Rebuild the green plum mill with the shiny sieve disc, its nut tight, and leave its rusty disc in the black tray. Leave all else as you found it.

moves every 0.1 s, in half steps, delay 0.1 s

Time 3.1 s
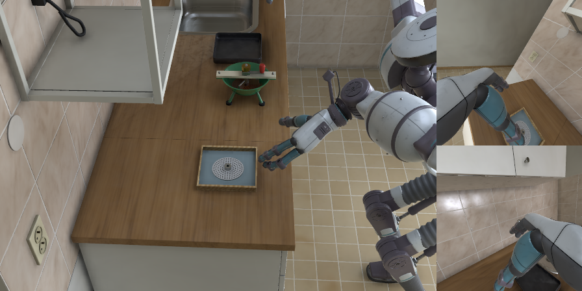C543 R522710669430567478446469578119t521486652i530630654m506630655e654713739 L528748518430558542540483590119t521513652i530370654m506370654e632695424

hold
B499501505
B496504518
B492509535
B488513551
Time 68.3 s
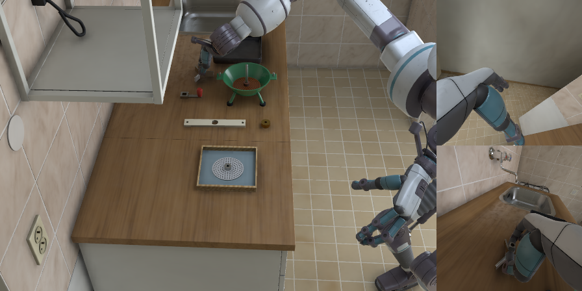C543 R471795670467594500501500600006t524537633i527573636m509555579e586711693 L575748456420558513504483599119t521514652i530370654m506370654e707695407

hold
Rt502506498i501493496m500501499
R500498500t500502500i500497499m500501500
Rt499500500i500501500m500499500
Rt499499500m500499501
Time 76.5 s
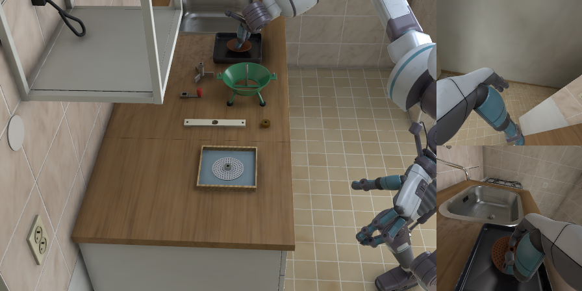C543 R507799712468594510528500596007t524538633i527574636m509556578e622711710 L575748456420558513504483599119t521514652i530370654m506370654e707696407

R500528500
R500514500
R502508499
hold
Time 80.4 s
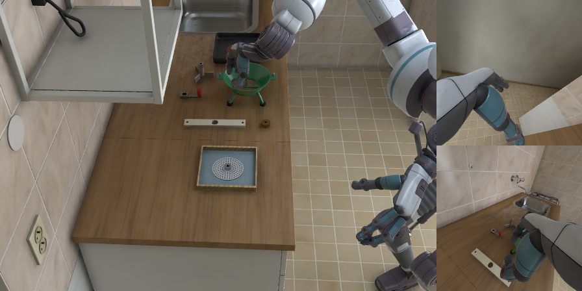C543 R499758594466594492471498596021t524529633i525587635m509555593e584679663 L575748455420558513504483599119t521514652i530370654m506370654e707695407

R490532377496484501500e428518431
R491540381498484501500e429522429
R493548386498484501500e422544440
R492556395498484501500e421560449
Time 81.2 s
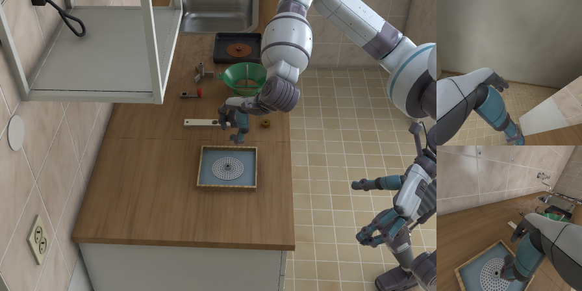C543 R496779550469594484451499587021t524529633i525587635m509555593e554697639 L575748456420558513504483599119t521514652i530370654m506370654e707695407

R497570480498486501500e471546495
R497546492498488501500
R499530498498490501500
R502522499498492501500
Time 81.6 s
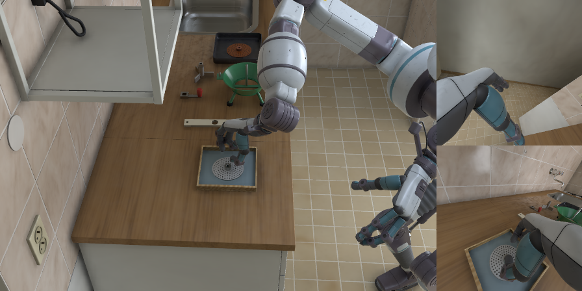C543 R495792546470594480443499582021t524529633i525587635m509555593e550704638 L575748456420558513504483599119t521514652i530370654m506370654e707695407

R500512500
hold
hold
hold
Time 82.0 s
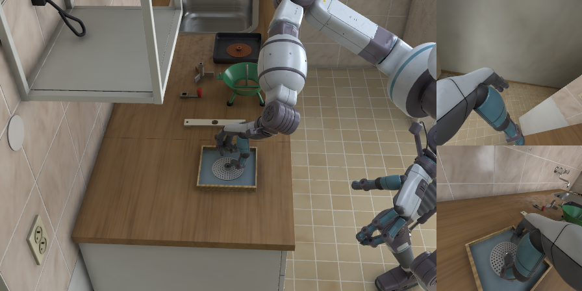C543 R495793546471593479441499581021t524529633i525587635m509555593e550704639 L575748456420558513504483599119t521514652i530370654m506370654e707695407

R499514498t500501500i500499500
R496530495t500505500i501496501
R496536495
R497532497i501495500
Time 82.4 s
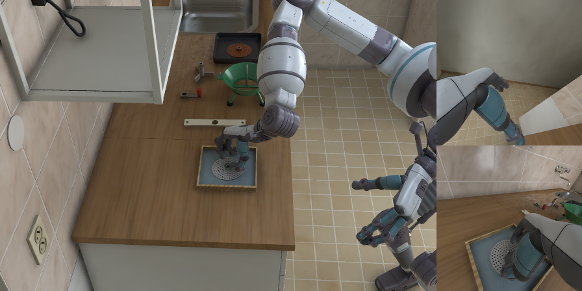C543 R495798545470593479441499581016t524533633i526584635m509555593e549706637 L575748456420558513504483599119t521514652i530370654m506370654e707695407

R500526500t500502500i500495500
R500516500500498500500i500495500e494514502
R500506500t499502500i500495500
Rt500503500i501495500
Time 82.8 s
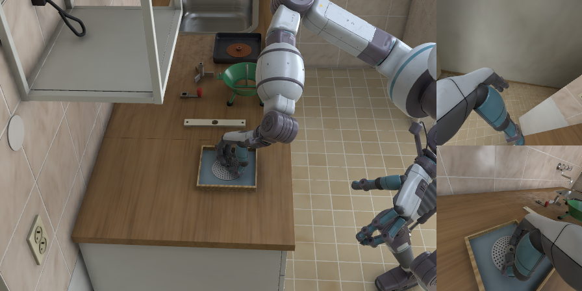C543 R495802545471593479441499580011t524535633i526578635m509555593e548708637 L575748456420558513504483599119t521514652i530370654m506370654e707696407

Rt500503500i501495500
Rt500503500i500499500
Rt500501499i500497498m500500499
Rt500505498i501494497m500500496
R500502500t500506497i501492496
Rt500503499i501496498m500500496
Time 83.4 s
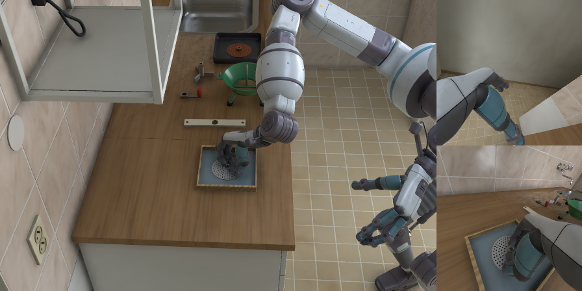C543 R495802545471593479441500580007t524538633i527575635m509555589e548708637 L575748456420558513504483599119t521514652i530370654m506370654e707696407

Rt500502499m500500496
R500500500m500500496
R500496500i500497499m500500496
R500492500m500500496
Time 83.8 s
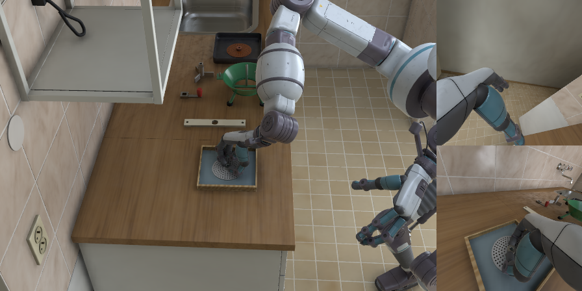C543 R495802545471593479441499580007t524537632i527575635m509555585e548708637 L575748456420558513504483599119t521514652i530370654m506370654e707696407

R500488500t500504499i500495498m500500496
R500478500
R501462502500502500500i501495498m500501497
R503430509500506500500
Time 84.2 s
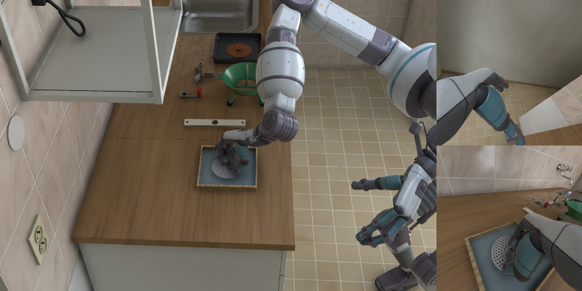C543 R495799545471593479441499580007t524537633i527574635m509555581e549706638 L575748456420558513504483599119t521514652i530370654m506370654e707696407

R506406525500512500500t501505499i501494498e528466526
R511396551500516500500t501507498i501493497e536468551
R514408580500516500500e541480571
R517424600500516500500t501508497i502492496e547490588
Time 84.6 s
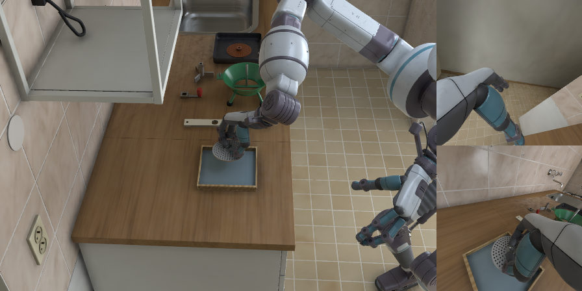C543 R496780552469593481448500585007t524537633i527574636m509556579e556700648 L575748455420558513504483598119t521514652i530370654m506370654e707695406

R519442612500518500500t501509497i502491496e549504593
R522456619502518499500t501510496i502490495e548518598
R523468623502518499500
R522474626502518499500t501509497
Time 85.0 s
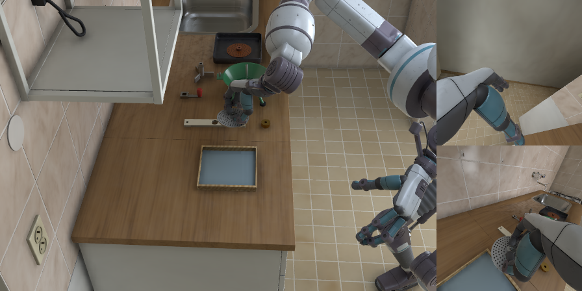C543 R501767579466593485460500592007t524538633i527574636m509556579e567703668 L575748455420558513504483598119t521514652i530370654m506370654e707696406

R521482624501516497500
R518488610502514499500e552534579
R517494594502514499500e555512564
R515496581502512499500e555500549
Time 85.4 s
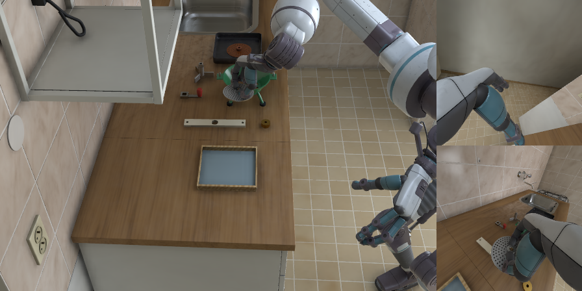C543 R505764602465593488469500595007t524538633i527574636m509556579e578710686 L575747456420558513504483598119t521514652i530370654m506370654e707696406

R514496578502512499500e555496545
R513498576502510499500e556496540
R512498574502510499500e555494536
R514500571502510499500e553492533
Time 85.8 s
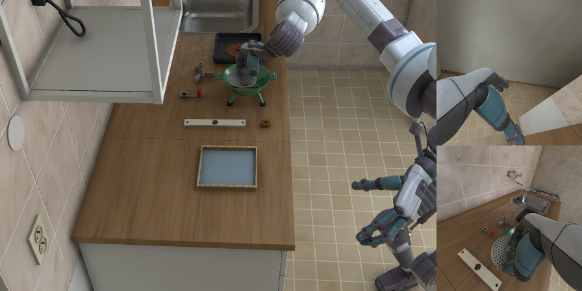C543 R508764616465593491475500597007t524538633i527574636m509556579e590710695 L575748455420558513504483598119t521514652i530370654m506370654e707696406

R512500568502510499500e556484527
R512502566502510499500e556478521
R512500566502510499500e560468515
R511504564503512501500e561454507
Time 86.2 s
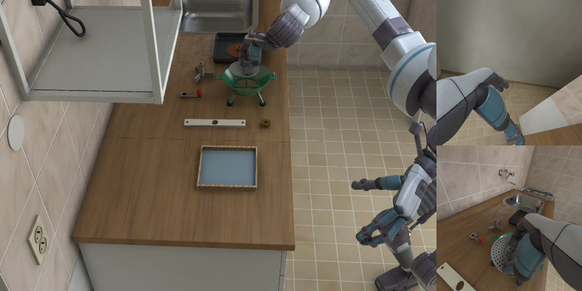C543 R511764632465593494483500598007t524538633i527574636m509556579e602707700 L575748456420558513504483598119t521514652i530370654m506370654e707696406

R512508559500512500500e558446495
R509510539500512500500e535460492
R505508521502510499500
R501508508502506499500
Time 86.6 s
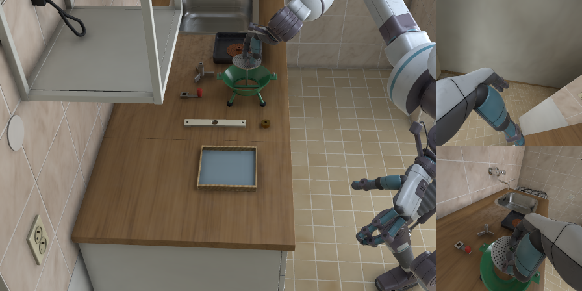C543 R513766641464593496490500599007t524538633i527574636m509556579e610700700 L575747456420558513504483598119t521514652i530370654m506370654e707696406

hold
hold
hold
hold
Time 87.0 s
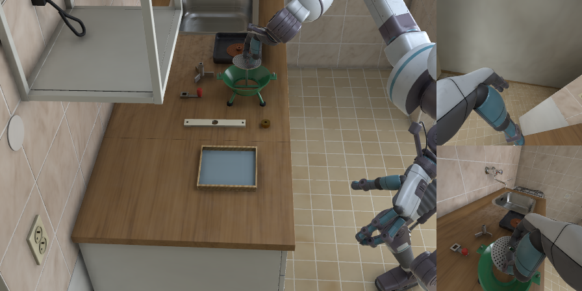C543 R513767642464593497492500600007t524538633i527574636m509556579e610699699 L575748456420558513504483599119t521514652i530370654m506370654e707695407

hold
R497506499504500494500
R495510498508500491500
R497512497506500492500
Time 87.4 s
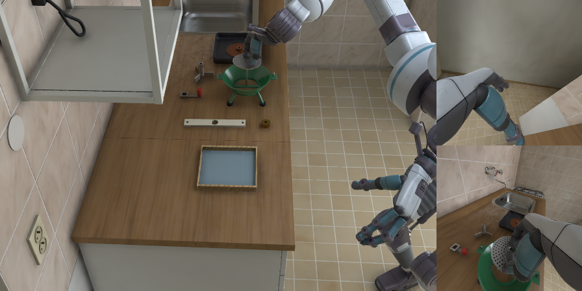C543 R512767642466594499492498600007t524538633i527574636m509556579e608698697 L575747456420558513504483599119t521514652i530370654m506370654e707695407

R499510496
R502510499
R503510501
R501510502
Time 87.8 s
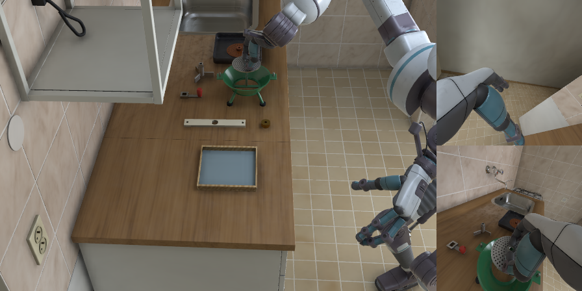C543 R512770641469595501491497600007t524538633i527574636m509556579e606698697 L575748456420558513504483599119t521514652i530370654m506370654e707695407

R500510500
hold
R500502500
hold
